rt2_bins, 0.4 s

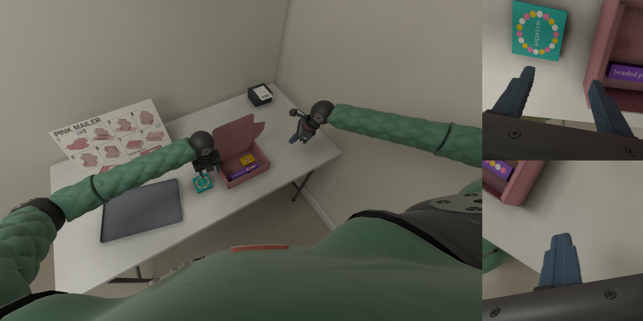R 617 -377 159, 17 30 -94, 88 -48 0, 0. L 559 19 125, 0 0 -100, 18 -98 0, 61. Base. Camera 130 -21 880, 51 -12 -85, -23 -97 0

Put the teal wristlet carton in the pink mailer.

0 128 129 129 128 128 128 255 120 191 129 128 126 132 38 128 128 128
